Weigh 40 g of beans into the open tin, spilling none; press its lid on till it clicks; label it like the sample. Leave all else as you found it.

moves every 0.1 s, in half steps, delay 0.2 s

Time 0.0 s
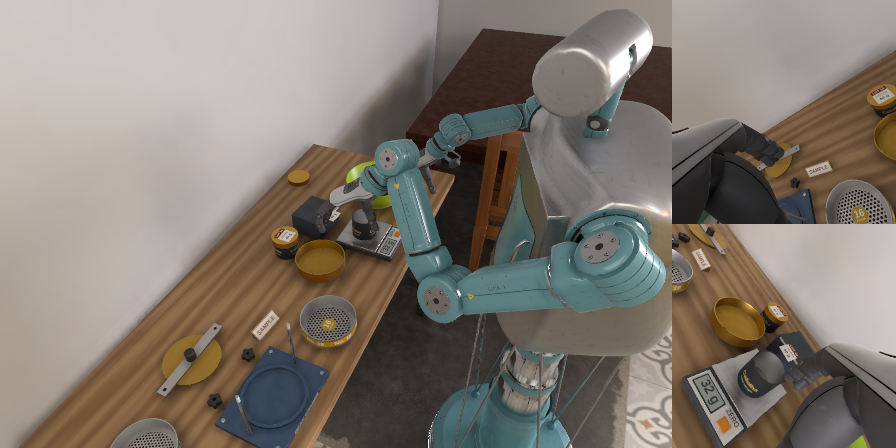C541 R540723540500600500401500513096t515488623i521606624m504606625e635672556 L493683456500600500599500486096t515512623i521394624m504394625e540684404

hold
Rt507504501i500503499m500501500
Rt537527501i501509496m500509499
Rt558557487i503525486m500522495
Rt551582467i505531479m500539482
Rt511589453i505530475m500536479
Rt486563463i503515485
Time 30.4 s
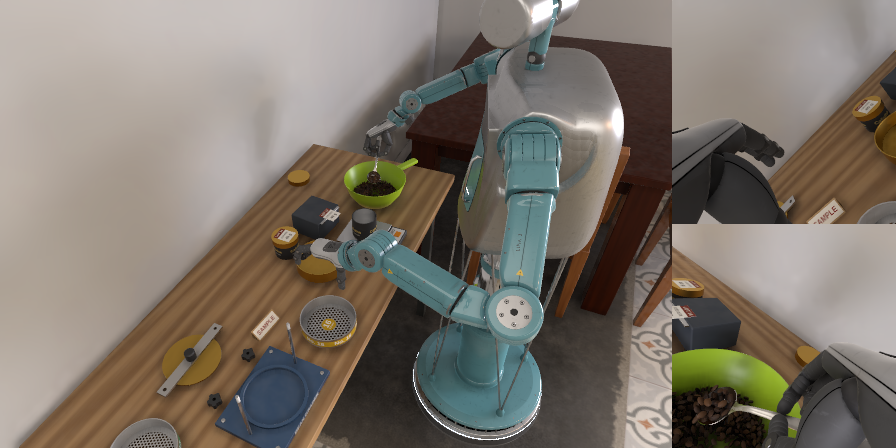C541 R517741612493594466401498514000t518535607i519553608m507545565e612671631 L475711449475595516580530448096t515512623i521394624m504394625e564677384

R496512501509506477500
R496512501507506480500
R498514500504506485500
R500516500503504489500
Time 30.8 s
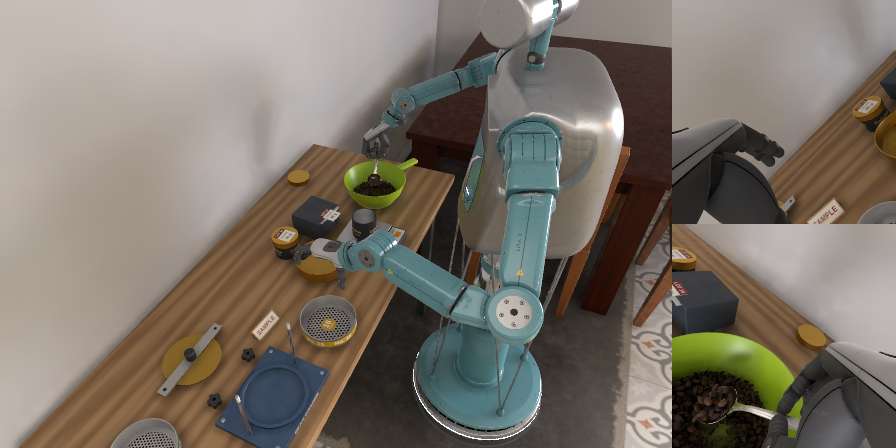C541 R517743613507595470403513519000t518535607i519553608m507545565e607673630 L475711448475595516580530448096t515512623i521394624m504394625e564677384

R500520500
R500522500498500500500
R500526500496500501500i500498499
R500528502496500501500
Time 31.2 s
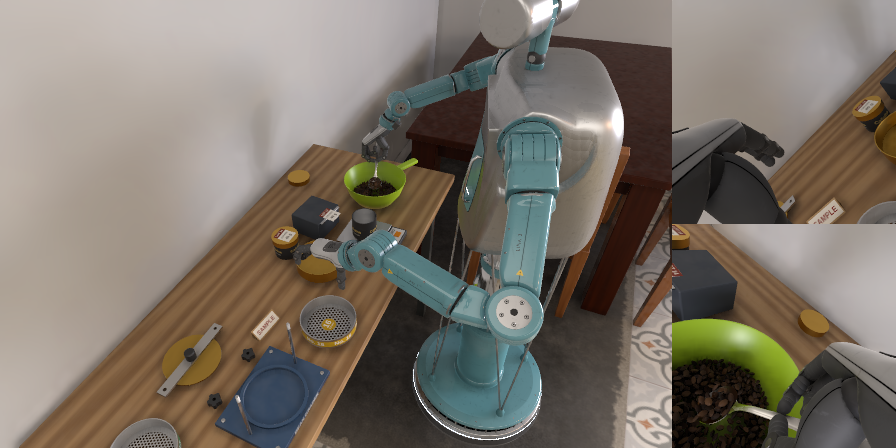C541 R517748613512595471404519522000t518535607i519553608m507545565e604676628 L475711449475595516580530448096t515512623i521394624m504394625e564677384

R499526502496500501500
R500524500496500501500
R500520500496500501500
R500514500
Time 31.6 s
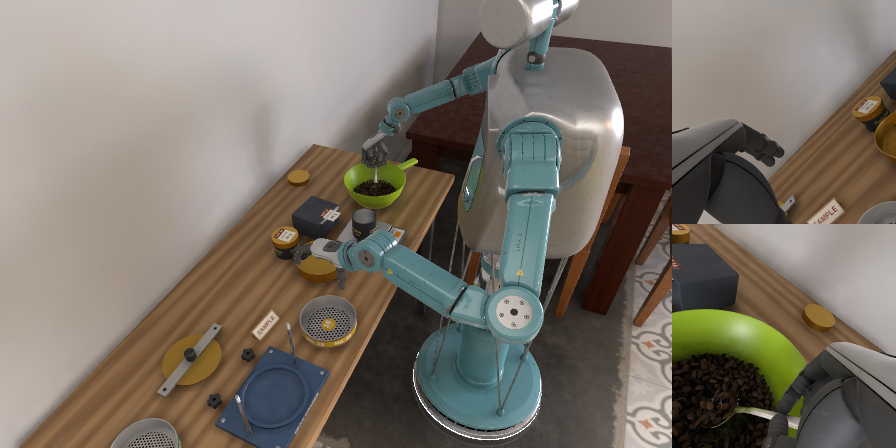C541 R517753613512594469404519521000t518535607i519553608m507545565e603678627 L475711449475595516580530448096t515512623i521394624m504394625e564677384

hold
hold
hold
hold
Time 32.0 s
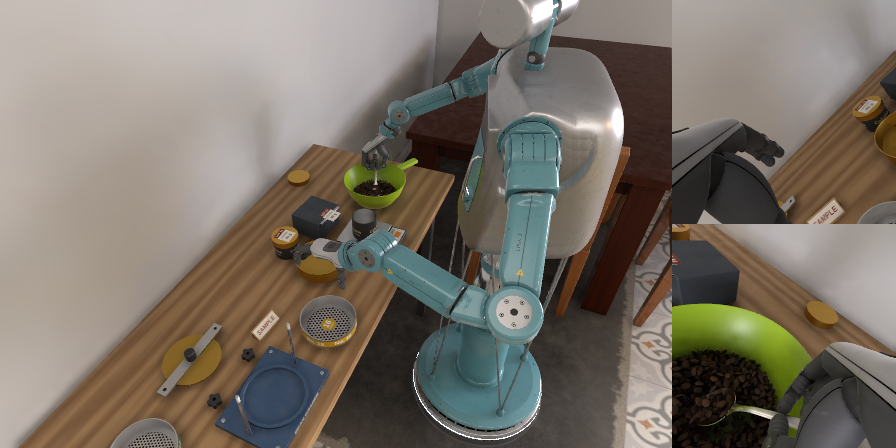C541 R517755613512594467404519521000t518535607i519553608m507545565e602680626 L475711449475595516580530448096t515512623i521394624m504394625e564676384

hold
hold
hold
Rt500503499i500498499
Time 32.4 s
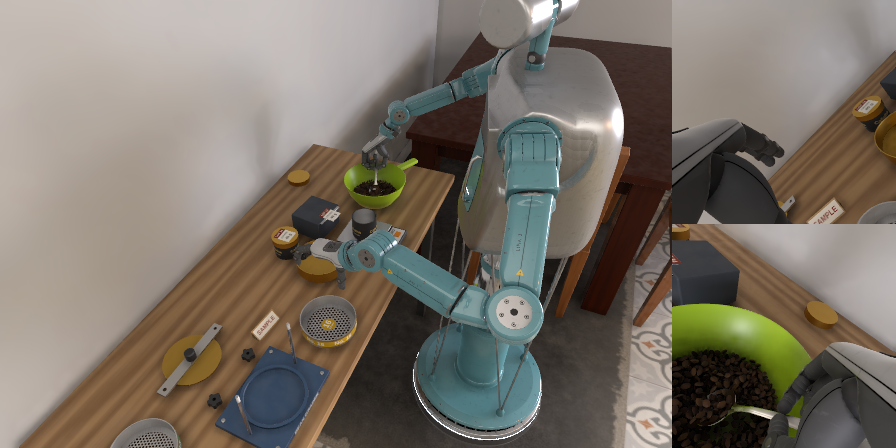C541 R517755613512594467404519521000t518535607i519553608m507545565e602680626 L475711449475595516580530448096t515512623i521394624m504394625e564676384

Rt500501500i500499500
Rt500499500i500501500
Rt500498500i500502500
Rt500497500i500503500
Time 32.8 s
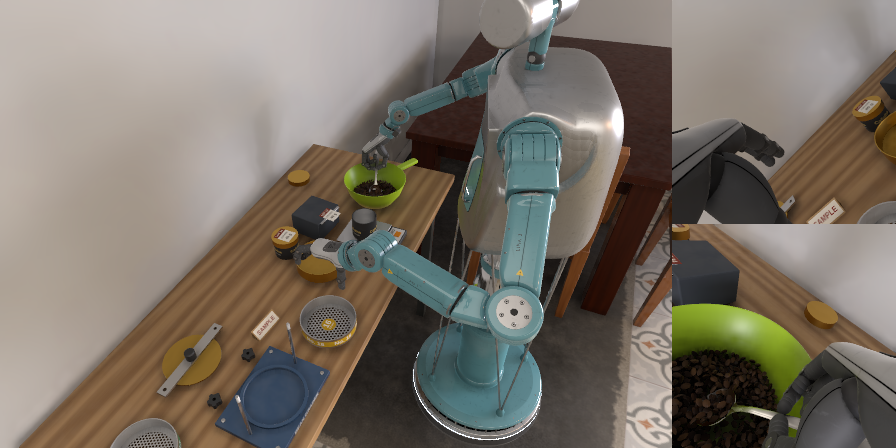C541 R517755613512594467404519521000t518535607i519553609m507545565e602680626 L475711449475595516580530448096t515512623i521394624m504394625e564677384

Rt500496500i499505500m500500501
Rt500492500i499511499m500499505
Rt499493499i498511499m500500506
Rt499497499i499507499m499500506
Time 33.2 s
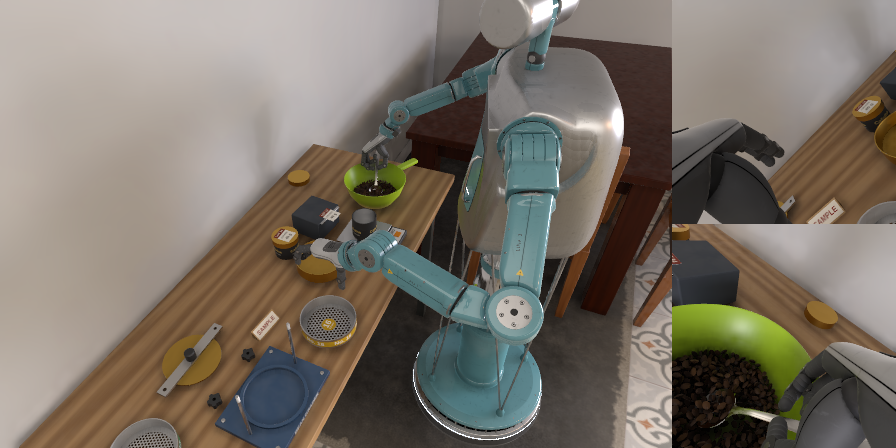C541 R517755613511594467404519521005t518531607i518558609m507545565e603680626 L475711449475595516580530448096t515512623i521394624m504394625e564677384

Rm499500505
Rt500501500
hold
hold
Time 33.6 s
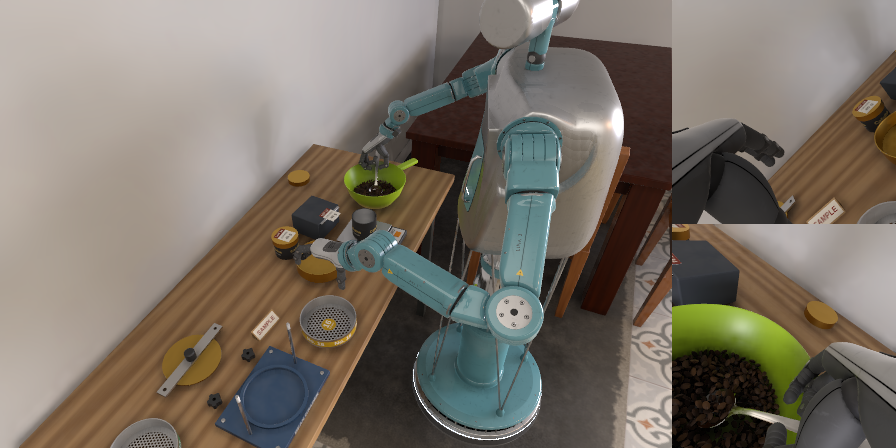C541 R517755613511594467404519521013t517527606i517567607m506544573e603680626 L475711449475595516580530448096t515512623i521394624m504394625e564677384

hold
hold
hold
hold
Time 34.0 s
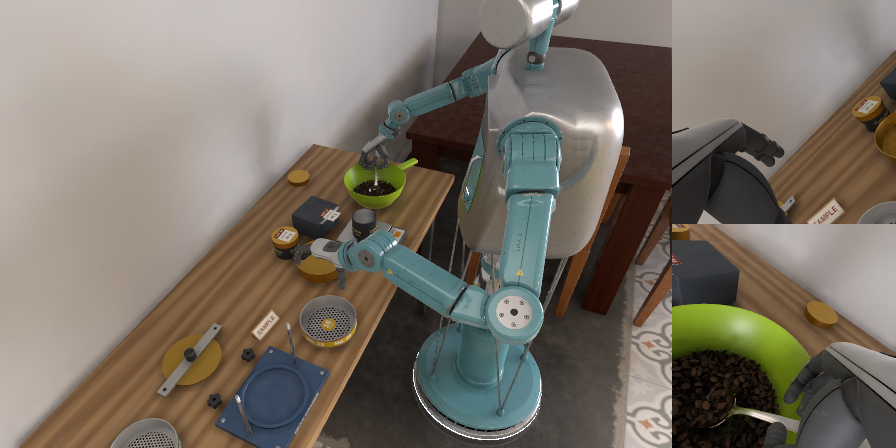C541 R517755613511594467404519521013t517527606i517567607m506544574e603680626 L475711449475595516580530448096t515512623i521394624m504394625e564677384

R502502500504498501500e497494505
R502502500513496501500
R502500500523494503500
R501500498532492503500
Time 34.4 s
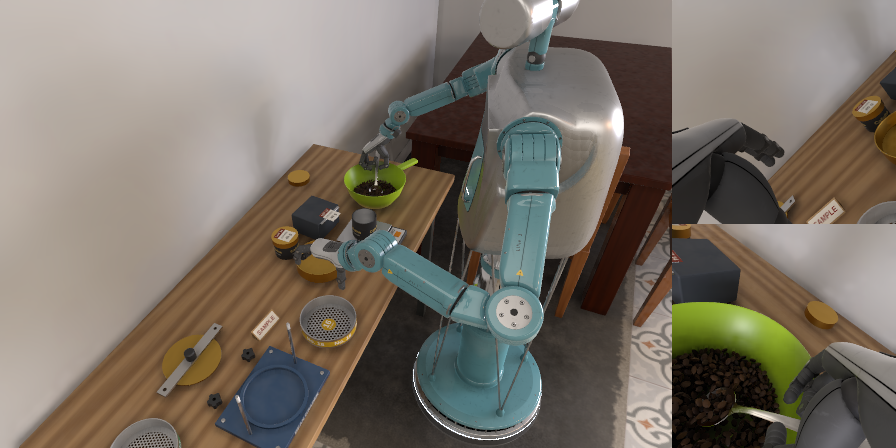C541 R517755613512595470404518521013t517527606i517567607m506544574e602679626 L475711449475595516580530448096t515512623i521394624m504394625e564677384

R501502498536490504500
R501502498538490505500
R504502499540490505500
R504504499540490505500
